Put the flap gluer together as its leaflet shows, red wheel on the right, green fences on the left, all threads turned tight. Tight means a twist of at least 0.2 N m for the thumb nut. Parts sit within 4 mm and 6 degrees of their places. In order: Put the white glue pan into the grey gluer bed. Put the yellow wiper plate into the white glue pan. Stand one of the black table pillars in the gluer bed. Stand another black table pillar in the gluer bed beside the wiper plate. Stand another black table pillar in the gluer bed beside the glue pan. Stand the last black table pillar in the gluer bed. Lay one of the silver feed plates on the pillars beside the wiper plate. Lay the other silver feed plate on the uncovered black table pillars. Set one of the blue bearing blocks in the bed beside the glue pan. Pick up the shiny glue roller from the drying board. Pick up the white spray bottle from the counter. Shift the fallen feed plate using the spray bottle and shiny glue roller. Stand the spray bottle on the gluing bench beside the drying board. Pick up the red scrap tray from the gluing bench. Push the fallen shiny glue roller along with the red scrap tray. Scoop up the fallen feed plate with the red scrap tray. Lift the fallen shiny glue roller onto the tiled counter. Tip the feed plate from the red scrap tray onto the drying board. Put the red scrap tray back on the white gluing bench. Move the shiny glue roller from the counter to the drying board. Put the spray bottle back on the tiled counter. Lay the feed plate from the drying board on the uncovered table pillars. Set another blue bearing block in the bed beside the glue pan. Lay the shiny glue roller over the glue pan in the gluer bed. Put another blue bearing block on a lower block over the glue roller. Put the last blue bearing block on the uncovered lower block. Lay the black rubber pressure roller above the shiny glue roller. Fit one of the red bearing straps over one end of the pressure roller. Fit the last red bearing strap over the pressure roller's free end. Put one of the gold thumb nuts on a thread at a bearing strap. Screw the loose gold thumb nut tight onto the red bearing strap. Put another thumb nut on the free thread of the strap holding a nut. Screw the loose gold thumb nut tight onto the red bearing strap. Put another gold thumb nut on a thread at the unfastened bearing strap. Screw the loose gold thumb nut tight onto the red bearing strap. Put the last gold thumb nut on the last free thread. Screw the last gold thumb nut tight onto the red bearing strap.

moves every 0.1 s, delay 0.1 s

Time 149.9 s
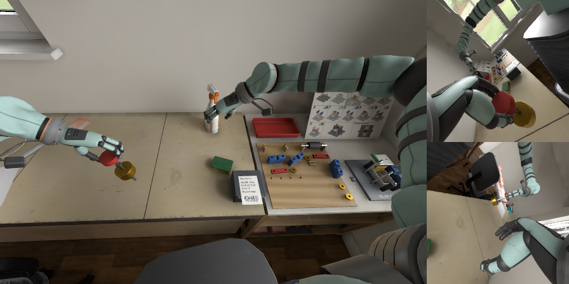C551 R510594354478592532407490464056t512505604i518574605m503573605e595533310 L429595313512599503403513479044t513488604i518432605m504432605e371548243 E488545

R516488507506499495500 L499482494497500510500
R509494504503500497500 L500489496
hold
hold
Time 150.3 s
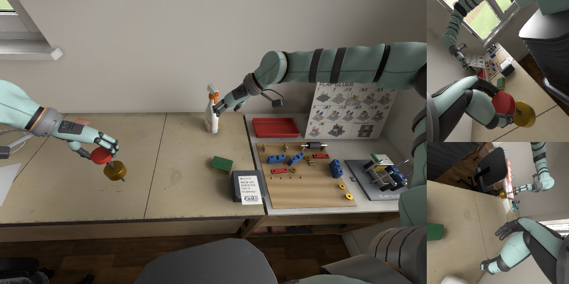C551 R516590357484591539407500463056t512505604i518574605m503573605e597528307 L428590311500600500402500479044t514488604i518432605m504432605e371542244 E488545

R500498498
L501497499500500501500
hold
hold
